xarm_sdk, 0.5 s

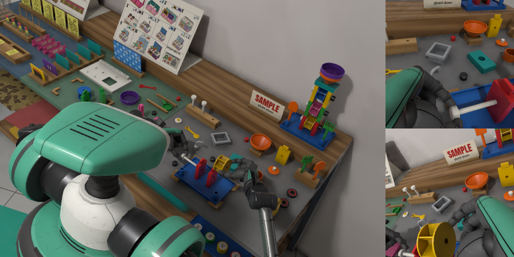R 529 -76 139, -1 88 -48, 100 0 -2, 35, tips 15 12 124, 15 80 126, 6 44 67, -10 41 60, -21 40 55. L 529 113 57, 0 -63 -77, -100 1 0, 9, tips 16 -29 124, 16 -61 126, 6 -45 62, -10 -43 56, -22 -42 51. Base. Camera -262 -451 1079, 61 41 -67, 63 -77 10
right.set_servo_cartesian([529.0, -75.8, 139.0, -177.6, -61.5, 87.8])
right.set_gripper_position(306)
right.move_thumb(15.2, 12.4, 124.1)
right.move_index(15.4, 79.9, 125.9)
right.move_middle(6.3, 44.2, 67.4)
right.move_ring(-9.6, 40.9, 60.4)
right.move_little(-21.2, 40.1, 54.7)
left.set_servo_cartesian([529.2, 113.3, 57.3, -179.8, -39.3, -90.5])
left.set_gripper_position(79)
left.move_thumb(15.6, -29.4, 124.0)
left.move_index(16.1, -61.1, 125.8)
left.move_middle(6.3, -45.4, 62.4)
left.move_ring(-10.4, -43.2, 56.1)
left.move_little(-22.1, -41.8, 50.9)
base.move(0.0, 0.0, 0.0)

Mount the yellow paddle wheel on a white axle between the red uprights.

right.set_servo_cartesian([529.9, -22.6, 132.0, -177.3, -66.5, 86.6])
right.set_gripper_position(170)
right.move_thumb(15.9, 18.3, 124.5)
right.move_index(15.8, 74.3, 125.6)
right.move_ring(-9.7, 41.1, 60.2)
right.move_little(-20.9, 40.1, 54.5)
left.set_servo_cartesian([529.5, 113.9, 57.4, -179.8, -39.3, -90.5])
left.set_gripper_position(0)
left.move_thumb(16.9, -40.2, 121.1)
left.move_index(17.4, -50.7, 122.6)
left.move_middle(6.2, -45.4, 63.1)
left.move_ring(-10.7, -42.6, 55.9)
left.move_little(-21.7, -41.8, 50.8)
base.move(0.1, -0.1, 0.0)
